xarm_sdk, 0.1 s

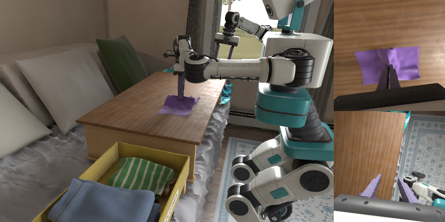R 345 -328 912, 13 0 -99, -99 -2 -13, 60. L 487 4 804, 0 0 -100, 2 -100 0, 5. Base. Camera 193 1060 1184, 30 -87 -39, -94 -33 2
right.set_servo_cartesian([345.5, -327.9, 912.3, -172.3, -0.2, -88.9])
right.set_gripper_position(400)
left.set_servo_cartesian([486.7, 4.4, 804.4, -179.8, -0.2, 1.1])
left.set_gripper_position(35)
base.move(0.0, 0.0, 0.0)

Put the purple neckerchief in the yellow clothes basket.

right.set_servo_cartesian([345.4, -327.9, 912.0, -172.3, -0.2, -88.9])
left.set_servo_cartesian([486.3, 5.3, 828.4, -180.0, 0.2, 0.6])
left.set_gripper_position(47)
base.move(0.0, -0.1, 0.0)
